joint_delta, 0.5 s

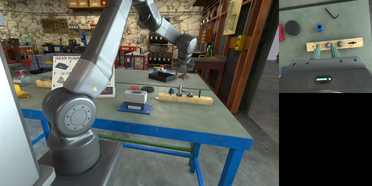R joints 34 41 66 19 51 140, 602 -368 158, 46 -1 -89, -4 -100 -1, 33. Torso joints 449. Base. Camera -264 -262 367, 92 15 -36, 17 -98 2

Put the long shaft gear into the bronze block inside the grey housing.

R498518509491445538500 B500500500
